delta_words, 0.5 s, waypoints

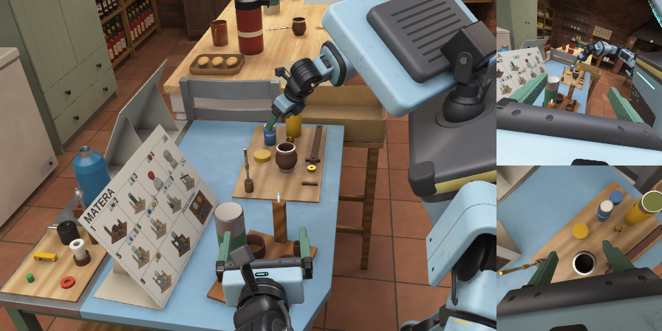R 40 724 1289, -38 86 35, 66 -1 75, 81. L -13 525 553, 5 7 100, 100 -5 -4, 110. Base. Camera 909, -4 57 82, 100 8 0

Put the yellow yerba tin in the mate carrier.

R right 56 down 35 away 189 cw 23 open 3 L right 0
